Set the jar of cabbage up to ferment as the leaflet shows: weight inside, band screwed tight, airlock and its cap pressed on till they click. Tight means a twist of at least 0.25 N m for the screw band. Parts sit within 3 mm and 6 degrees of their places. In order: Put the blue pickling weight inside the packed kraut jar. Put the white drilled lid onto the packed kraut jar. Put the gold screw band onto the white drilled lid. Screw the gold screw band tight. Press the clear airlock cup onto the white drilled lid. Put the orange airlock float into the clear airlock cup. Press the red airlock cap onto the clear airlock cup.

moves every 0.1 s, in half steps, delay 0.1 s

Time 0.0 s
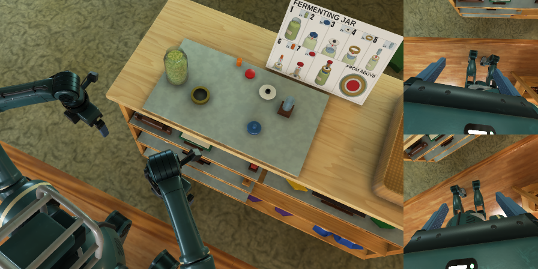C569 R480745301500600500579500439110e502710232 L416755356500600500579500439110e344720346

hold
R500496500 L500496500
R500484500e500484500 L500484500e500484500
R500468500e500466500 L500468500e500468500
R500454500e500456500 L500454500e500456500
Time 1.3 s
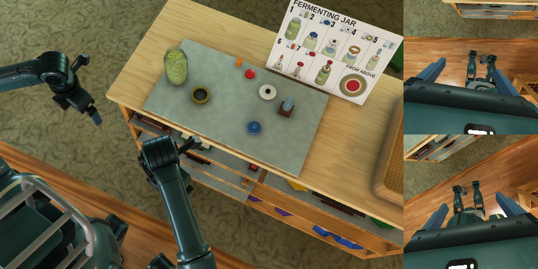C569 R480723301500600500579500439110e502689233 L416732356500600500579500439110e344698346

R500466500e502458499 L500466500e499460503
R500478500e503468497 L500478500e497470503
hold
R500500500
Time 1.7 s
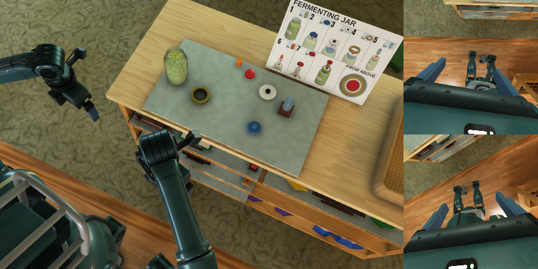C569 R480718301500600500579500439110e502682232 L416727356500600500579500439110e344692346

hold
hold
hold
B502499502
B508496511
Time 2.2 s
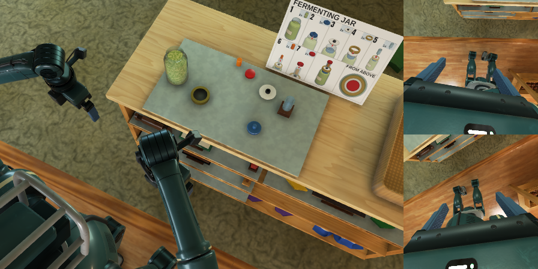C569 R480718301500600500579500439110e502683233 L416727356500600500579500439110e344692346

B517491524
B528486538
B538482549
B546478560
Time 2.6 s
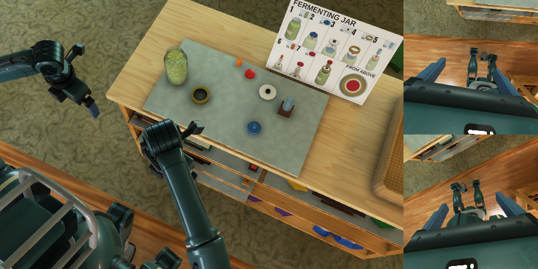C569 R484718311500600500584500445110e514682247 L416727360500600501584500445110e345692345

B552476568
B557474574
B559474578
B560473579
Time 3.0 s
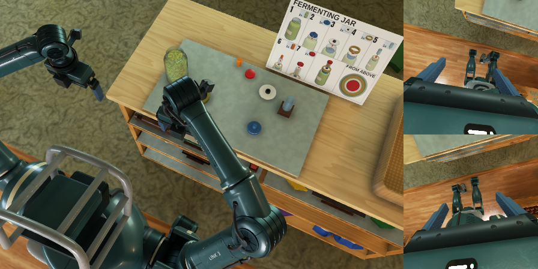C569 R492718337500600500593500463110e534682282 L416727372500600501593500463110e349692343

B559474578
B556475573
L500500500 B551477567
B544480559
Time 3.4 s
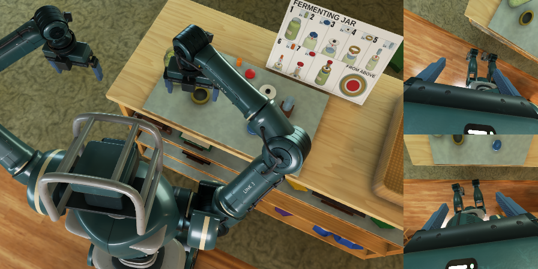C569 R494718368500600499599500484110e547682322 L412727385500600500599500484110e353692342

L499500498 B536483549
B527487536
B517491523
B507496510
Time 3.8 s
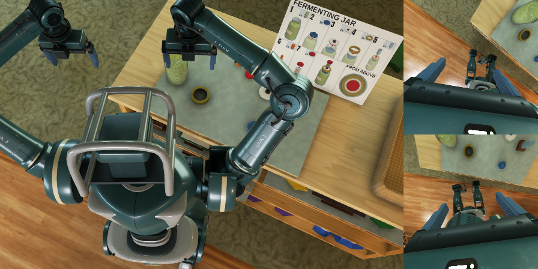C569 R492718386500600499600500497110e550682344 L408728392500600500600500497110e355692341

hold
hold
hold
hold
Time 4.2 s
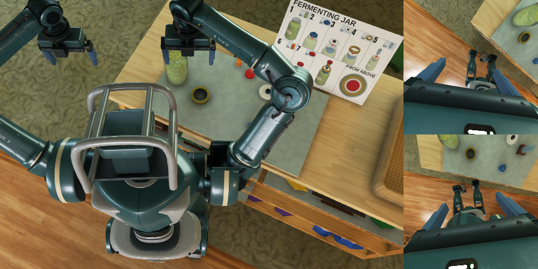C569 R492718386500600500600500498110e550682344 L408727392500600501600500498110e355692341

hold
hold
R516524498500500500492
R537552497500502500479
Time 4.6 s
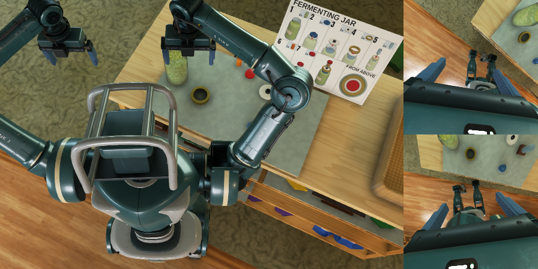C569 R492718386500600500600500498110e552683344 L408728392500600500600500498110e356692341

R556576497
R563586497500504500476e573550502
R565592498
R565592498500504500482
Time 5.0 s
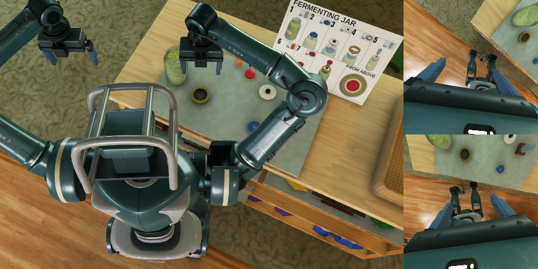C569 R503734386500600500600500496078e566693344 L408727392500600500600500498110e356692341

R565594498500504500500
R564594496500504500484e566572493
R564594496500504500500
R564594496500504500489
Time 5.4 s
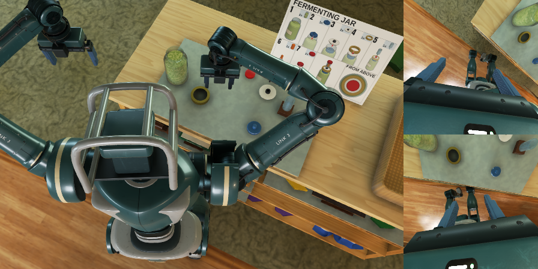C569 R517754385500600500600500494052e580707342 L408727392500600500600500498110e355692341

R563594497500504500500
R563594497500506500500
R563594499
R563594499502504499500
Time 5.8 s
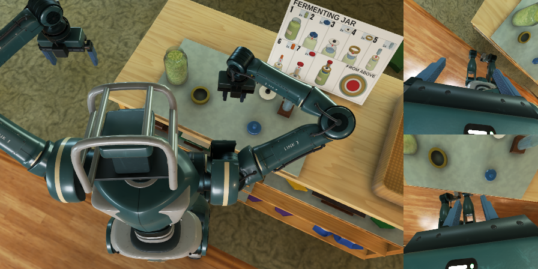C569 R530774385499600500599501490044e590723337 L408728392500600500600500498110e355692341

R561594497e530582464
R559596498502504499500e523584464
R561596497e517574460
R559592498e513556459
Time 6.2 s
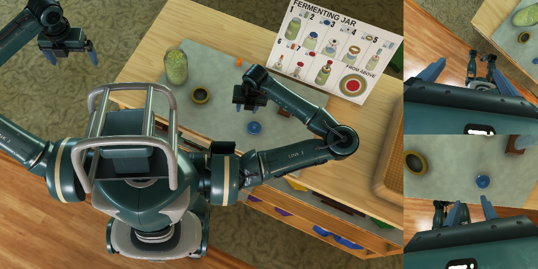C569 R543794384500600500599500487044e595740329 L408728392500600500600500498110e356692341

R548576498500502500500
R533554499
R517528500
hold
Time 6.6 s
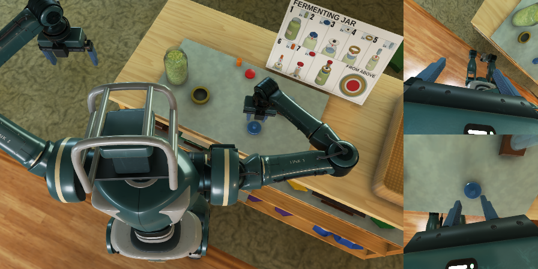C569 R552809383500600500599500486044e596745323 L408727392500600500600500498110e356692341

hold
hold
hold
R500520500
R499540498500500500489
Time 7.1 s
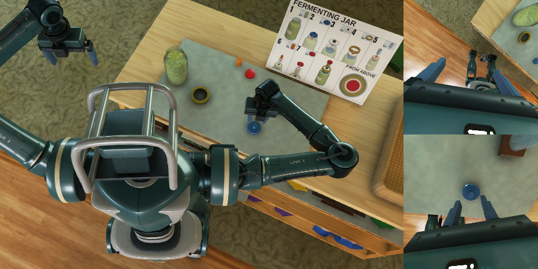C569 R552809383500600500599500486044e596745324 L408728392500600500600500498110e356692341

R501554496
R501554497500500500488
R500544500
R498528501
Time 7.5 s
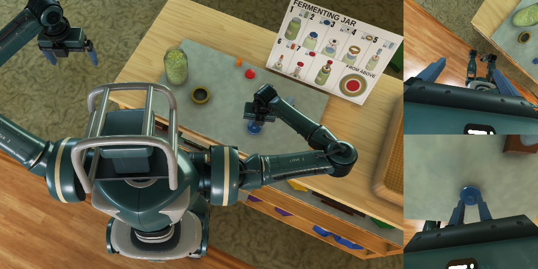C569 R552820383500600500599500486027e596746326 L408728392500600500600500498110e356692341

R500514500
hold
hold
R500500500500500500480
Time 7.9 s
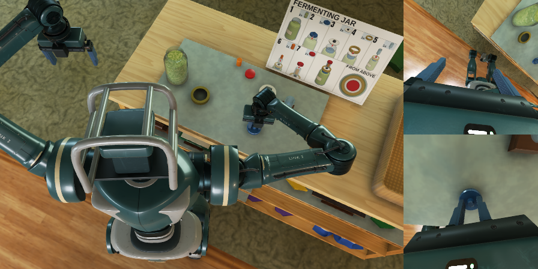C569 R552823383500600500599500487027e596746326 L408728392500600500600500498110e356692341

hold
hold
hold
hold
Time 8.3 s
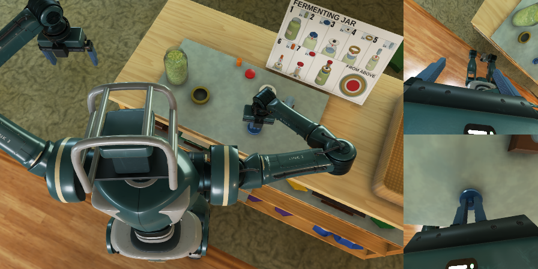C569 R552823383500600500599500487015e596746326 L408728392500600500600500498110e356692341

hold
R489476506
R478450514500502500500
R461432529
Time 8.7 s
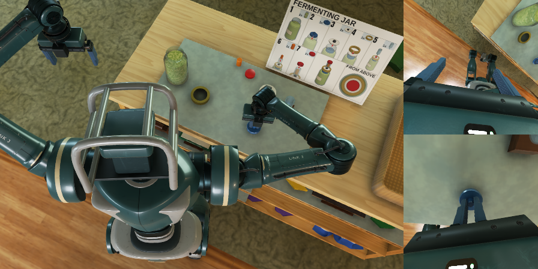C569 R550818384500600500599500486015e596745328 L408727392500600500600500498110e356692341

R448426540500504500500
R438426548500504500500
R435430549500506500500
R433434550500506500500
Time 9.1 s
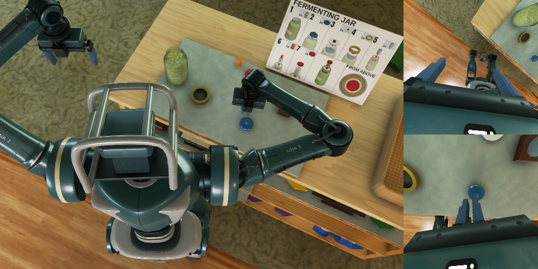C569 R538803394500600500599500483004e591737342 L408728392500600500600500498110e356692341

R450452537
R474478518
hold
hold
